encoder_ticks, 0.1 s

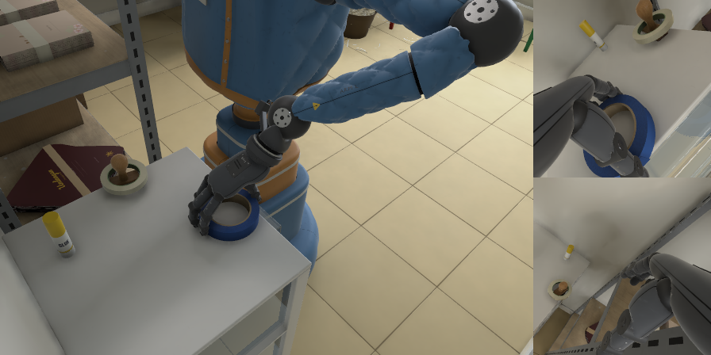R joints 148 5 -96 104 -74 82 -83, 359 68 389, 0 0 -100, 100 0 0, 96, tips 17 -13 122, 29 106 124, 6 107 125, -18 107 121. L joints -23 98 -9 132 30 -32 62, 373 360 15, 0 0 -100, -97 26 0, 96, tips 17 13 122, 29 -108 122, 6 -112 121, -18 -107 121. Torso joints 390. Camera 686 777 633, -49 -50 -72, -75 66 5
3737,2100,957,3226,1205,2980,1103,96,17,-13,122,29,106,124,6,107,125,-18,107,121,1783,3161,1944,3545,2394,1679,2758,96,17,13,122,29,-108,122,6,-112,121,-18,-107,121,390

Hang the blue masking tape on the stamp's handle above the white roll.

3737,2100,957,3226,1205,2980,1103,96,17,-13,122,29,106,124,6,107,125,-18,107,121,1784,3158,1942,3544,2390,1680,2758,96,17,15,121,29,-110,122,6,-114,121,-18,-108,121,390
